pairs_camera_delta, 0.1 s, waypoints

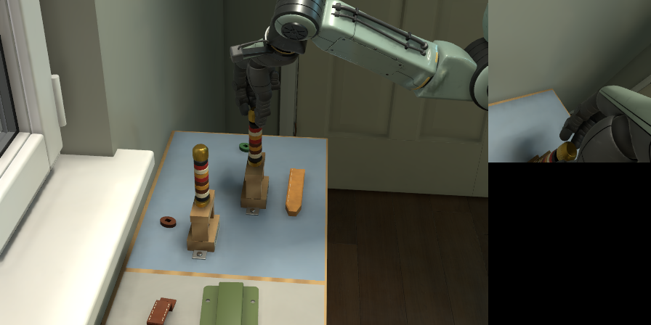R 20 -92 1294, 1 84 54, -37 -50 78, 27, tips 20 33 149, 31 80 150, 8 80 150, -13 50 73. Camera 813, 0 -84 -54

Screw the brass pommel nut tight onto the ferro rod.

position x=+1 y=+0 z=+0 rotation rx=+0.0 ry=-21.1 rz=-13.5 grip=+1 thumb thumb_x=+0 thumb_y=+0 thumb_z=+0 index index_x=+0 index_y=-1 index_z=+0 middle middle_x=+0 middle_y=+0 middle_z=+0 ring ring_x=+0 ring_y=-1 ring_z=+6
